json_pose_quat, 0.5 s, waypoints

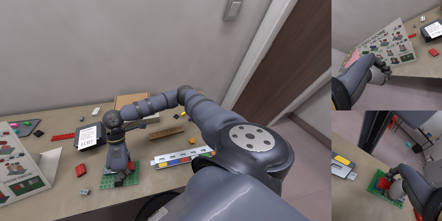R 334 -40 43, 0 -1 -100, -82 57 -1, 25, tips 15 25 124, 22 65 125, 8 65 124, -10 43 56, -22 42 51. L 396 359 266, 0 0 -100, -100 0 0, 0, tips 15 -41 124, 23 -50 125, 6 -49 125, -10 -41 60, -22 -40 55. Base. Head -42 46. Camera 109 -54 551, 52 -47 -72, -67 -74 0
{"right": {"position": [0.334, -0.040, 0.043], "rotation": [0.004, 0.463, -0.886, 0.005], "gripper": 0.025, "thumb": [0.015, 0.025, 0.124], "index": [0.022, 0.065, 0.125], "middle": [0.008, 0.065, 0.124], "ring": [-0.010, 0.043, 0.056], "little": [-0.022, 0.042, 0.051]}, "left": {"position": [0.396, 0.359, 0.266], "rotation": [0.001, -0.707, 0.707, -0.001], "gripper": 0.000, "thumb": [0.015, -0.041, 0.124], "index": [0.023, -0.050, 0.125], "middle": [0.006, -0.049, 0.125], "ring": [-0.010, -0.041, 0.060], "little": [-0.022, -0.040, 0.055]}, "base": [0.000, 0.000, 0.000], "head": [-0.734, 0.800]}

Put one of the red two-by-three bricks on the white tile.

{"right": {"position": [0.334, -0.040, 0.026], "rotation": [0.004, 0.464, -0.886, 0.005], "gripper": 0.010, "thumb": [0.020, 0.068, 0.105], "index": [0.020, 0.044, 0.117], "middle": [0.006, 0.047, 0.116]}, "left": {"position": [0.397, 0.359, 0.266], "thumb": [0.015, -0.043, 0.123], "index": [0.023, -0.049, 0.125], "middle": [0.006, -0.048, 0.124], "ring": [-0.010, -0.041, 0.059], "little": [-0.021, -0.040, 0.054]}}
